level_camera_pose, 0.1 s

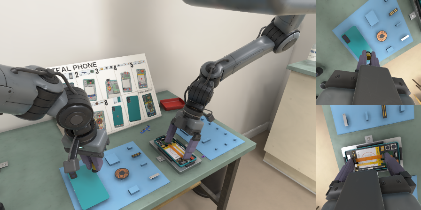R 89 489 602, -31 93 -21, -57 0 82, 94. L -155 420 437, 5 97 25, 98 0 -18, 14. Base. Camera 521, 2 47 88, 100 -4 0
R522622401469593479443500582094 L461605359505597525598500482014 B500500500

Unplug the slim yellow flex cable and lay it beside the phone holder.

R522622401469593479443500582088 L461605359505597525598500482000
